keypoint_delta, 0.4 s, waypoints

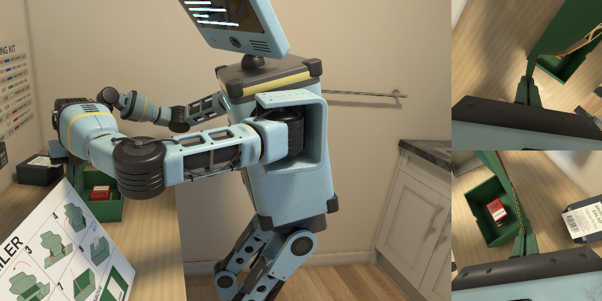R -458 448 1093, -12 77 -63, -99 -3 15, 2. L -388 429 795, -14 98 13, 81 3 58, 2. Base. Camera 599, 3 36 93, 100 -9 0

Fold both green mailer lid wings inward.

R542505489447496507459496515 L520502515477498493491498491 B500500500
